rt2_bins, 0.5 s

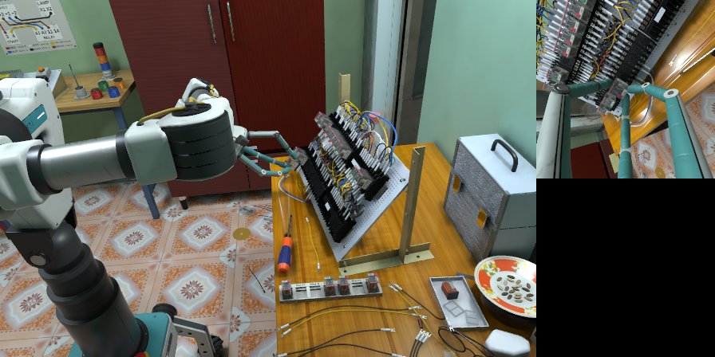R 574 192 117, 78 11 -61, -60 -9 -79, 19, tips 0 -30 200, 7 5 199, -8 5 199. Base. Camera 563 -655 672, -4 82 -57, 99 -2 -11

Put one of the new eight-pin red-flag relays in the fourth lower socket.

0 147 130 112 127 117 134 248 128 128 128 128 128 128 128 128 128 128 128 128
